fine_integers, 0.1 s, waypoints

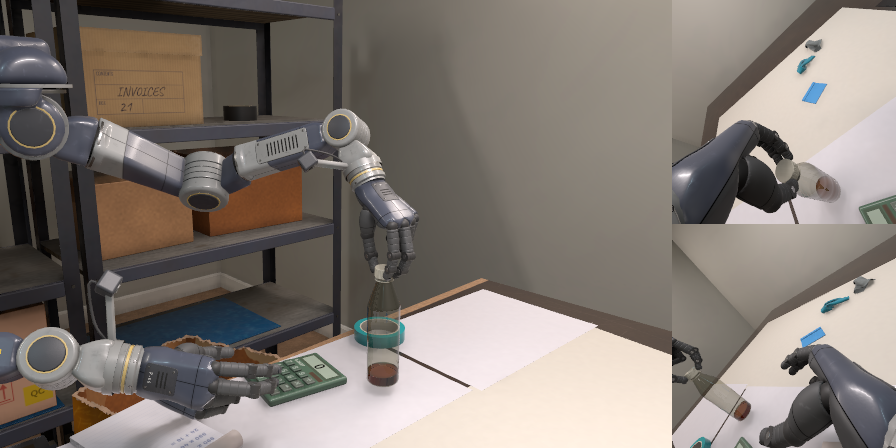R 502 327 139, -6 96 -28, 100 7 0, 81, tips 15 -1 124, 24 95 125, 6 95 125, -10 40 66, -21 39 60. L 512 584 220, 0 0 -100, -100 9 0, 23, tips 15 -28 124, 23 -65 125, 6 -67 125, -10 -41 57, -22 -41 52. Camera 1083 -56 499, -71 67 -24, 68 73 0
50192,32730,13909,-13553,-14497,-10217,8102,1499,-118,12427,2363,9478,12521,606,9490,12539,-995,4006,6622,-2137,3921,5988,51175,58395,21965,-21179,23167,-8,2334,1525,-2789,12366,2334,-6543,12490,642,-6704,12472,-962,-4068,5697,-2160,-4092,5180

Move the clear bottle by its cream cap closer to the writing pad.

50221,32728,13938,-13630,-14562,-10193,8111,1514,-127,12403,2359,9463,12516,603,9507,12539,-979,4018,6602,-2108,3924,6000,51202,56201,22030,-21293,23086,-33,847,1622,-4170,11975,2240,-5922,12310,582,-5871,12180,-967,-4117,5658,-2155,-4177,5111
